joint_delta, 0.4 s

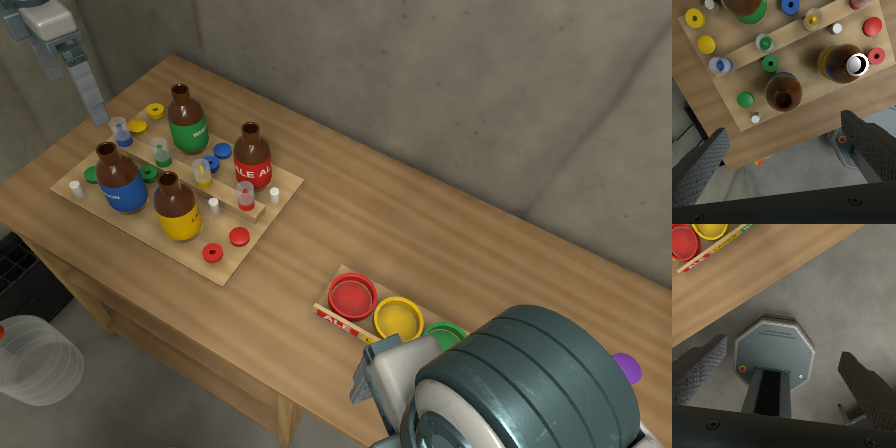R joints 104 18 -80 117 -72 96 -79, 442 -4 390, 0 0 -100, 0 -100 0, 128. L joints 81 122 -75 119 98 -94 22, 208 667 307, 0 0 -100, 41 -91 0, 128. Torso joints 803. Base. Camera 334 -5 848, 28 48 -83, 92 -37 10

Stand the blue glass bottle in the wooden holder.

L499501460506481536501472 B500500500
